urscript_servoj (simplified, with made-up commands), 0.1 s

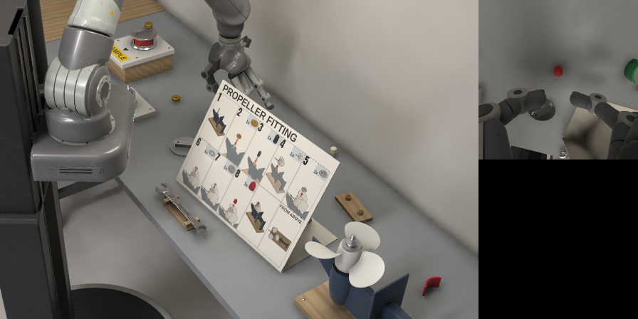R joints -71 39 -27 109 16 45 53, 399 392 123, 0 0 -100, 79 -61 0, 33, tips 0 -29 158, 30 124 157, 0 27 160, -30 123 159. Torso joints 823. Base. Camera 318 -1370 1308, 6 78 -62, 100 -3 5
servoj([-1.2361, 0.6866, -0.4714, 1.8986, 0.2833, 0.7819, 0.9211])
rq_move(200)
set_thumb([0.000, -0.029, 0.158])
set_index([0.030, 0.124, 0.157])
set_middle([0.000, 0.027, 0.160])
set_ring([-0.030, 0.123, 0.159])
set_torso([0.823])
set_base([0.000, 0.000, 0.0000])

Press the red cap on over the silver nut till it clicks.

servoj([-1.2088, 0.7381, -0.4375, 1.8939, 0.3302, 0.7249, 0.9125])
set_index([0.030, 0.124, 0.158])
set_ring([-0.030, 0.125, 0.157])
set_base([0.000, 0.000, 0.0002])
